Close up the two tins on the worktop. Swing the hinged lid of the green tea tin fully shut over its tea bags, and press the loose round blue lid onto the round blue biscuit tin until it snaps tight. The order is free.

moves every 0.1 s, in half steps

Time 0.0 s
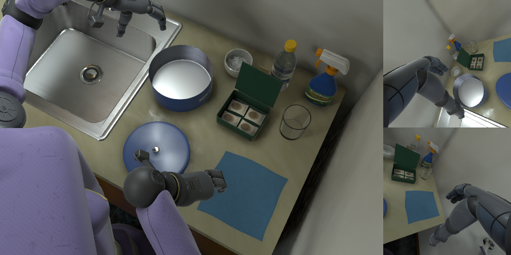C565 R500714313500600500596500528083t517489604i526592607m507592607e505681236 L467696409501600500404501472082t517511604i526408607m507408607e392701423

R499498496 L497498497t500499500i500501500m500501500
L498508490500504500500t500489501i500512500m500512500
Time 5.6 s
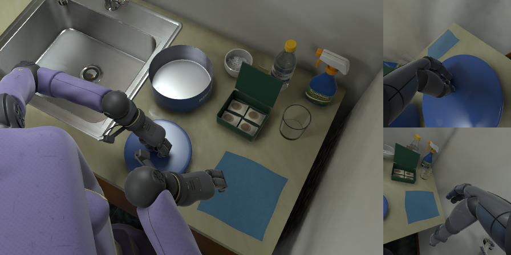C565 R500714313500600500596500528083t517489604i526592607m507592607e505681236 L470775364500600500406500535012t518467606i526439606m507439606e382744404

L500404504502498499500t504465477i500527487m500516494
L504400518502494499500t501467479
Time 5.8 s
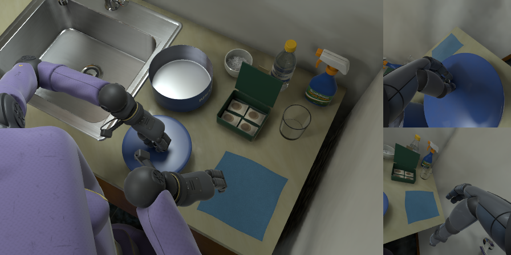C565 R500713313500600500596500528083t517489604i526592607m507592607e505681236 L470768364500600500406500535009t522465605i526441606m507441606e385741407

L510412533500488500500t499468480e530476523
L516444556500478500500t498468480
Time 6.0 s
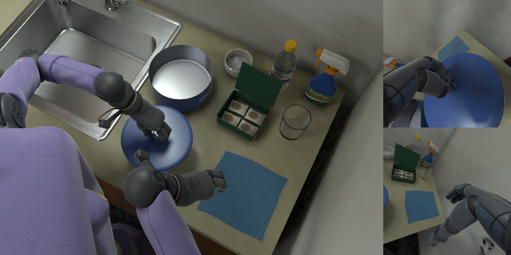C565 R500714313500600500596500528083t517489604i526592607m507592607e505681236 L471755368500600501405500531008t523465605i526441606m507441606e388738409

L524474576500468500500m500514495
L525494587500466500500
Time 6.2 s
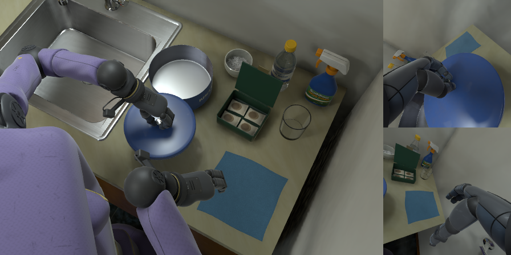C565 R500713313500600500596500528083t517489604i526592607m507592607e505681236 L474752377500600501402500519008t523465605i526441606m507441606e388736411

L525502587500466500500t497468480
L526504588500464500500
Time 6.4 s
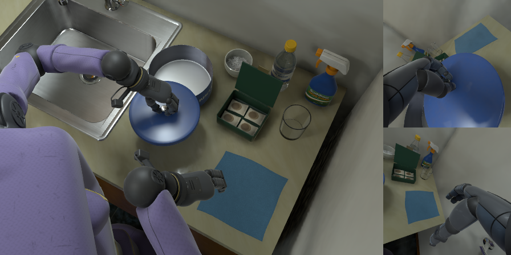C565 R500713313500600500596500528083t517489604i526592607m507592607e505681236 L477753387500600500400500507008t523465605i526441606m507441606e387735411

L528504588502464499500
L527502586502466499500t496469480
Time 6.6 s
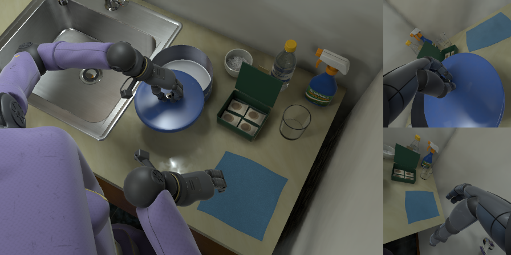C565 R500713313500600500596500528083t517489604i526592607m507592607e505681236 L480753397500600500400500493008t523465605i526441606m507441606e388734412

L527502586502466499500
L527502586503466501500
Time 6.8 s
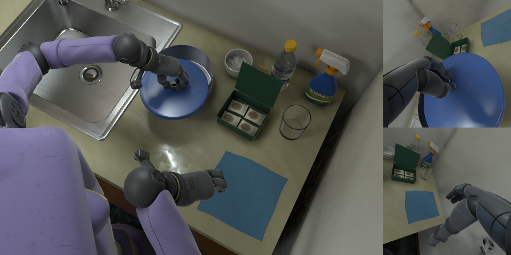C565 R500713313500600500596500528083t517489604i526592607m507592607e505681236 L483754407500600500402500480008t523465605i526441606m507441606e390734412

L523502581501468502500t495469481
L519500563500474500500
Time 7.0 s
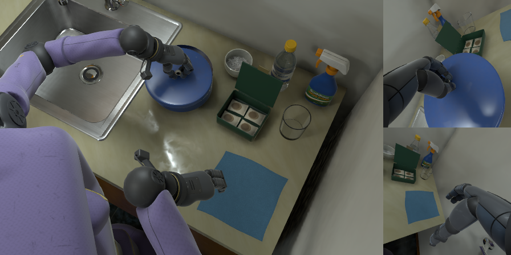C565 R500713313500600500596500528083t517489604i526592607m507592607e505681236 L486754416499600500405499468008t523465605i526442606m507442606e393734412

L514500544502482499500
L506498521502490499500t494469481
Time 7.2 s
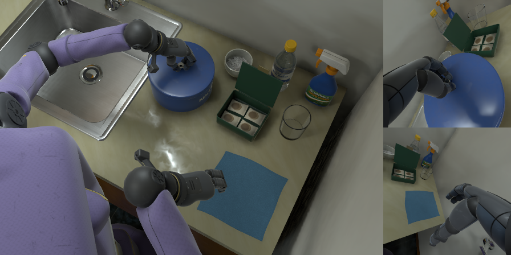C565 R500714313500600500596500528083t517489604i526592607m507592607e505681236 L488755422499600500408499461008t522465605i526442606m507442606e395734412

hold
hold
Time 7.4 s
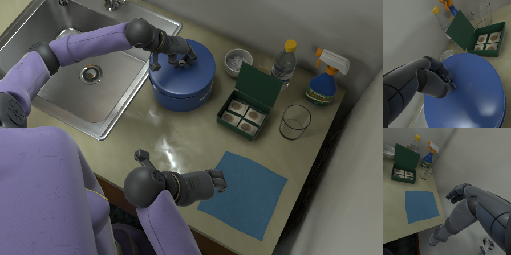C565 R500713313500600500596500528083t517489604i526592607m507592607e505681236 L488755423499600500409499459008t522465605i526442606m507441606e395734412

hold
Lt493469480m500513495
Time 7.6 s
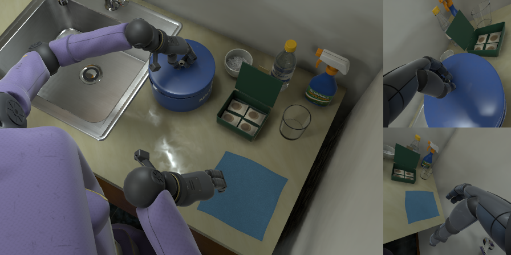C565 R500713313500600500596500528083t517489604i526592607m507592607e505681236 L488755422499600500409500459008t522465605i526442606m507441606e395734412

hold
hold
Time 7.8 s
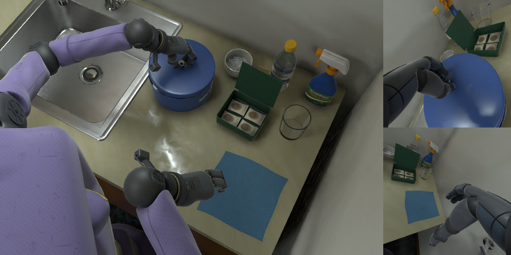C565 R500713313500600500596500528083t517489604i526592607m507592607e505681236 L488755422499600500409500459008t521466605i526442606m507441606e395734412

Lt493468480
L499496496
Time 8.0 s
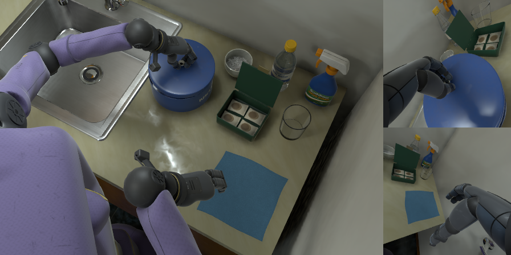C565 R500713313500600500596500528083t517489604i526592607m507592607e505681236 L488755422499600500409500459008t521466605i526442606m507441606e395734412

hold
hold
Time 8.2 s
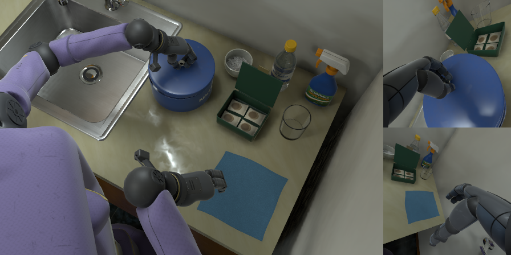C565 R500713313500600500596500528083t517489604i526592607m507592607e505681236 L488755422499600500409500459009t521466605i526441606m507441606e395734412

L494498496499500496500t492468481
L490502495496500495500
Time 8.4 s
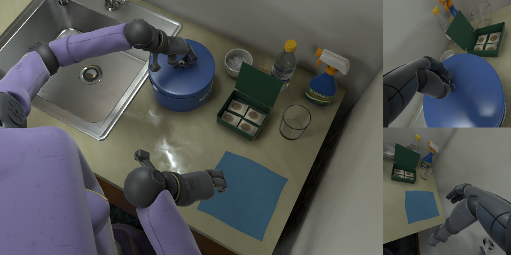C565 R500714313500600500596500528083t517489604i526592607m507592607e505681236 L488755422500600500409500459009t520466605i526441606m507441606e394735412

L490510495
L494516496499500498500
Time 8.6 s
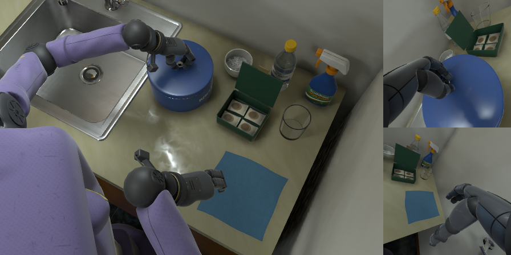C565 R500713313500600500596500528083t517489604i526592607m507592607e505681236 L487756422502600499409501459010t519467605i526441606m507441606e393735411

L499522496
L499522498
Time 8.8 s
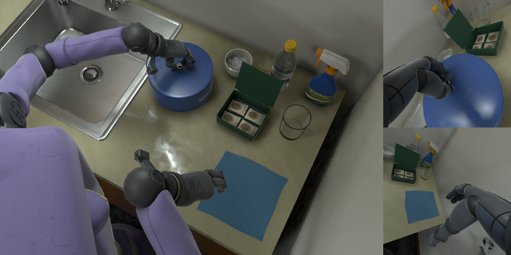C565 R500713313500600500596500528083t517489604i526592607m507592607e505681236 L487759422502600498409501459010t518467605i526441606m507441606e392736411

L497520499
L497518497
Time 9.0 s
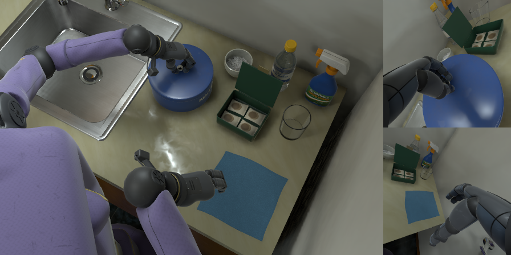C565 R500713313500600500596500528083t517489604i526592607m507592607e505681236 L487761422502600498409502459010t518467605i526441606m507441606e392737410

L497524497
L497530497
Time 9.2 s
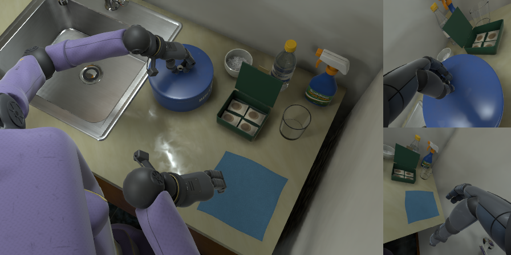C565 R500713312500600500596500528083t517489604i526592607m507592607e505681236 L487761422503600498409502459010t518467605i526441606m507441606e392737410

L497532497t505465478i500524488
hold
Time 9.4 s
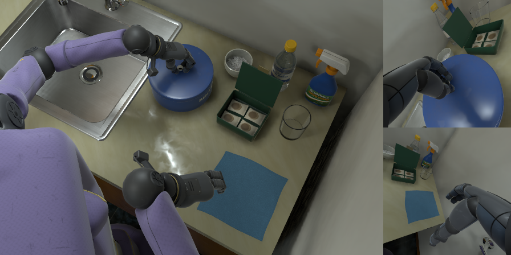C565 R500713312500600500596500528083t517489604i526592607m507592607e505681236 L487761422503600498409502459010t518467605i526441606m507441606e392737410

hold
L497528497t501481491i500513495m500507498
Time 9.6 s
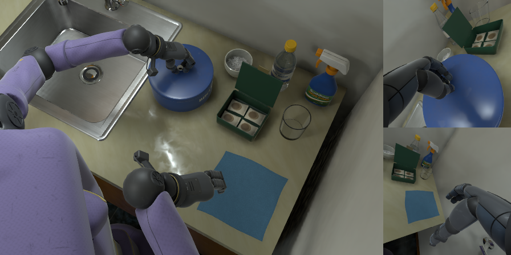C565 R500713312500600500596500528083t517489604i526592607m507592607e505681236 L487761422503600498408502460010t518467605i526441606m507441606e392737410

L497522497t499500500i500499500m500499500
L497518497t499502500i500498500m500498500
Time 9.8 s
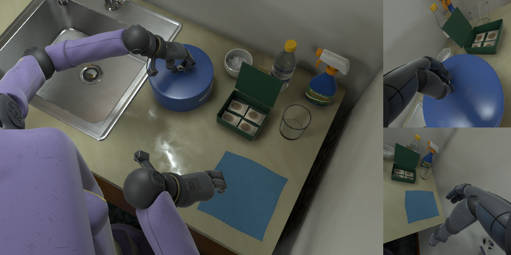C565 R500714313500600500596500528083t517489604i526592607m507592607e505681236 L487761422503600499408502460010t519467605i526441606m507441606e392737410

L497514497t499504500i500495500m500495500
L497510497t499517500i500490500m500489500
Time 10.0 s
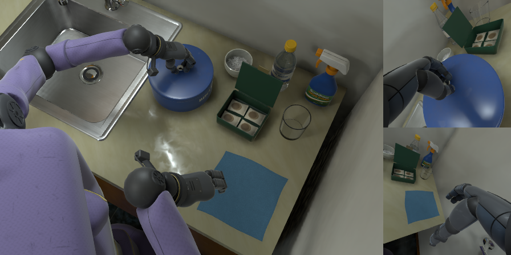C565 R500714313500600500596500528083t517489604i526592607m507592607e505681236 L487761422502600499409502460013t519468605i526440606m507440606e392737410

L497506497t498526500i500487501m500481501
Lt498529499i500491501m500480500
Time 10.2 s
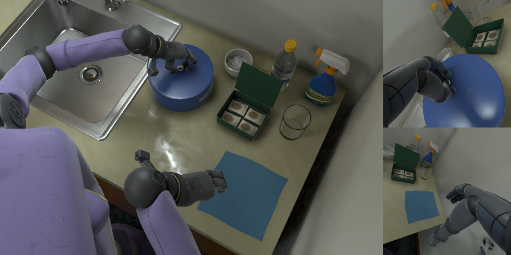C565 R500714313500600500596500528083t517489604i526592607m507592607e505681236 L487761422502600499409502459026t519476605i526433606m507433606e392737410

L496504495t498527499i500497501m500482500
Lt498520498m500485499
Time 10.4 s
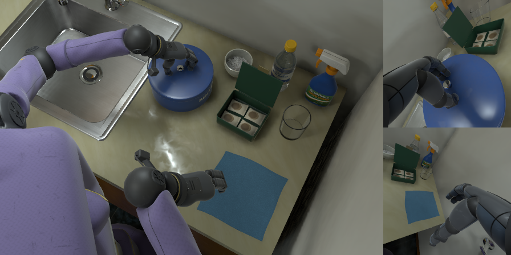C565 R500713313500600500596500528083t517489604i526592607m507592607e505681236 L487761422502600499409502459050t517492605i526426606m507426606e392737410

L496500495t499499500m500499500
L497484497t501475499i500514498m500508499
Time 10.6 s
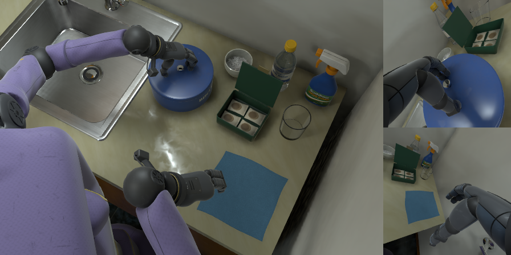C565 R500713313500600500596500528083t517489604i526592607m507592607e505681236 L487761422502600499409502459060t516501604i526425606m507425606e392737410

L499466496t503459494i500525494m500514498
L502446495501496497500t504457489i500528491m500516497
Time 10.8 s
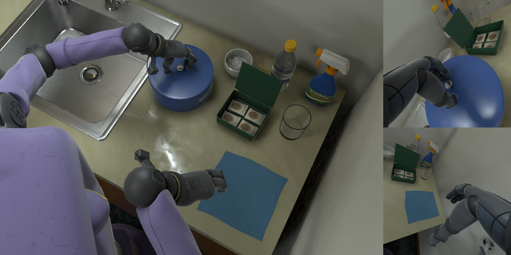C565 R500714313500600500596500528083t517489604i526592607m507592607e505681236 L487758422502600499409501459029t517480604i526435605m507435605e392736411

L507440491506492493500t500510501i500495501m500495501
L514452486511486490500i500488503m500488503
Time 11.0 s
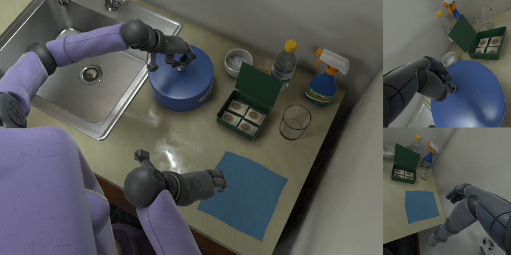C565 R500713313500600500596500528083t517489604i526592607m507592607e505681236 L488752421504600501410504457001t519461599i526444603m507444603e394734412

L522470484514482486500
L525482480515480484500t499514502
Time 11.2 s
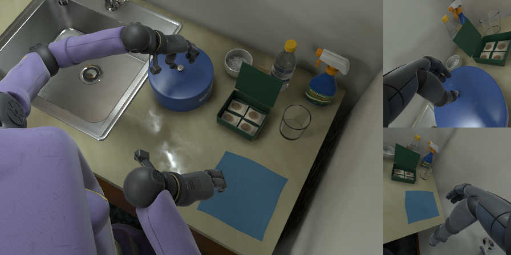C565 R500713313500600500596500528083t517489604i526592607m507592607e505681236 L490748420509599506413511451037t517485605i526432606m507432606e396735411

L527486480517478481500
L528486479517478481500
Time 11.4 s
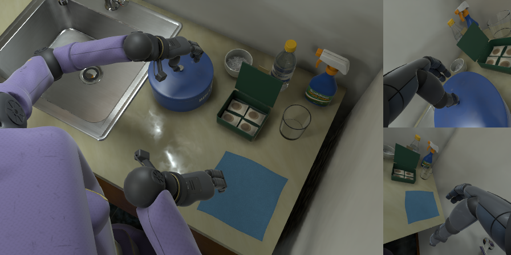C565 R500713313500600500596500528083t517489604i526592607m507592607e505681236 L494747418515598513419520445043t517490606i526430606m507430606e398738409

L530486476515478482500
L537488474515478484500
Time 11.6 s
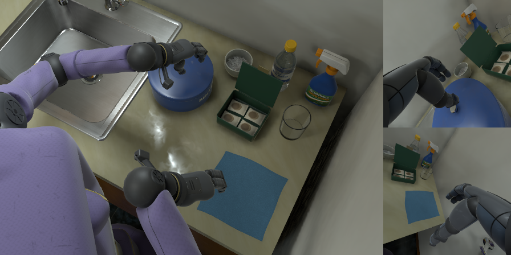C565 R500713313500600500596500528083t517489604i526592607m507592607e505681236 L497746416520596520426528440044t517490606i526430606m507430606e402741406

L550488467517478483500
L566486459515480484500
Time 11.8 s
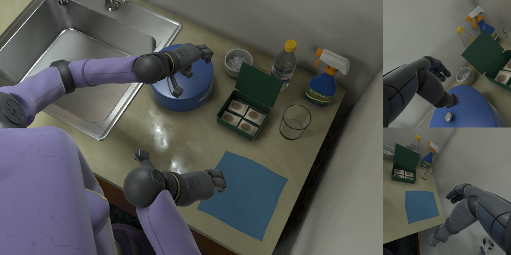C565 R500713313500600500596500528083t517489604i526592607m507592607e505681236 L503745413524593528433537436044t517490606i526430606m507430606e409745402

L581486453514482486500
L588486449512484487500
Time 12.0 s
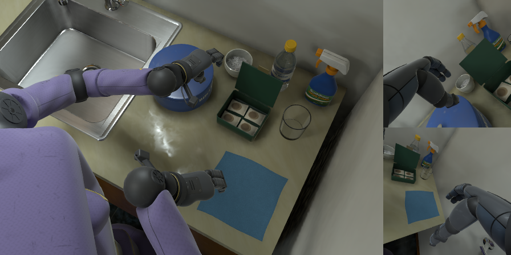C565 R500713313500600500596500528083t517489604i526592607m507592607e505681236 L512744409527590534440543433044t517490606i526430606m507430606e419747396

L588486449512486487500
L586486449512486487500
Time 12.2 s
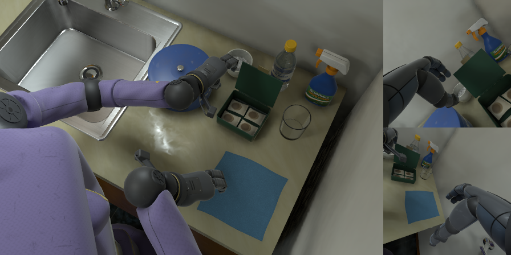C565 R500714313500600500596500528083t517489604i526592607m507592607e505681236 L522743404529587540446549432044t517490606i526430606m507430606e429747390

L580486451512486487500
L565488461509488490500
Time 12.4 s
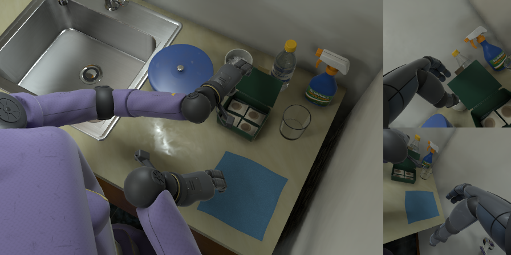C565 R500713313500600500596500528083t517489604i526592607m507592607e505681236 L531741399530584545452554431044t517490606i526430606m507430606e438746383

L543490473506492493500
L520494486
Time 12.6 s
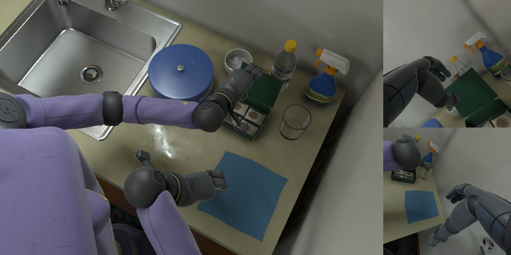C565 R500713313500600500596500528083t517489604i526592607m507592607e505681236 L537741396530582548455557431044t517490606i526430606m507430606e443744378

hold
hold
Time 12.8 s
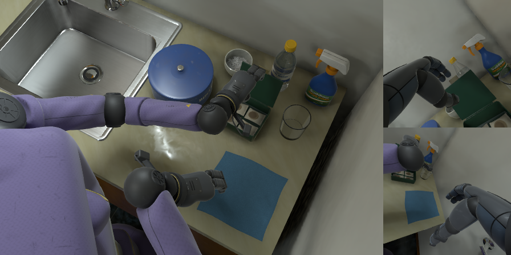C565 R500713313500600500596500528083t517489604i526592607m507592607e505681236 L538740395531582548456557431044t517490606i526430606m507430606e444744378

hold
hold
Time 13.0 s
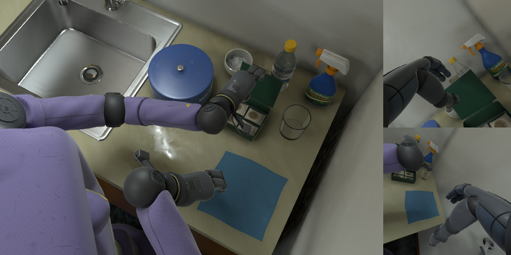C565 R500713313500600500596500528083t517489604i526592607m507592607e505681236 L538741395531582548456557431044t517490606i526430606m507430606e444744378

hold
hold
L496498501
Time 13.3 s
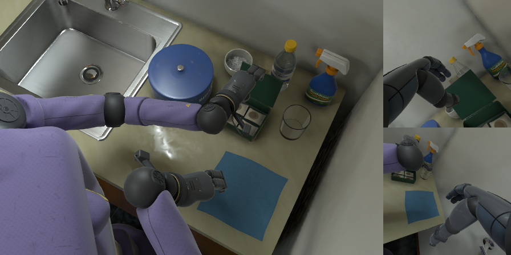C565 R500713313500600500596500528083t517489604i526592607m507592607e505681236 L537741395531582548456557431044t517490606i526430606m507430606e444744378

hold
hold
hold
